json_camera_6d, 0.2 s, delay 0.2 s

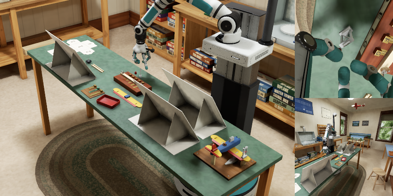R -46 -246 2810, 0 85 53, -100 2 -3, 18, tips 0 -17 133, 112 -37 129, 10 14 133, -10 14 132, -111 -36 131. Base. Camera 1395, 0 -85 -53
{"arm": {"position": [-0.046, -0.246, 2.810], "rotation": [0.034, 0.528, -0.849, -0.999, 0.016, -0.030], "gripper": 0.018, "thumb": [0.000, -0.017, 0.133], "index": [0.112, -0.037, 0.129], "middle": [0.010, 0.014, 0.133], "ring": [-0.010, 0.014, 0.132], "little": [-0.111, -0.036, 0.131]}, "base": [0.000, 0.000, 0.000]}

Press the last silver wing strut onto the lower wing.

{"arm": {"position": [-0.049, -0.212, 2.825], "rotation": [0.026, 0.527, -0.850, -1.000, 0.019, -0.018], "gripper": 0.018, "thumb": [0.000, -0.017, 0.132], "index": [0.113, -0.036, 0.130], "middle": [0.011, 0.014, 0.133], "ring": [-0.010, 0.014, 0.132], "little": [-0.114, -0.037, 0.128]}, "base": [0.000, 0.000, 0.000]}
